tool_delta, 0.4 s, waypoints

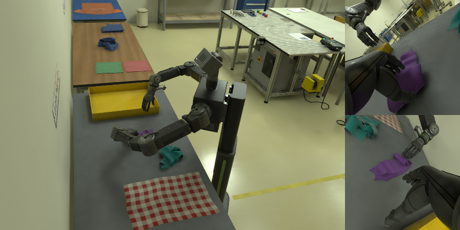R -89 1102 1710, 1 100 0, -40 0 -92, 81, tips 12 -10 103, 18 88 105, 3 90 105, -11 90 102, -24 88 86. L -175 1185 1439, 15 96 25, -48 29 -83, 54, tips 12 -6 104, 18 -72 105, 3 -73 105, -10 -73 102, -23 -75 92. Base. Camera 1236, 4 56 83, 100 -6 0

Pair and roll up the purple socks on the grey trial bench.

R500500500t500500500i500501500m500500500r500499501l500500501 L485500539500505519501t500499500i500499500m500500500r500500500l500501500 B500500500
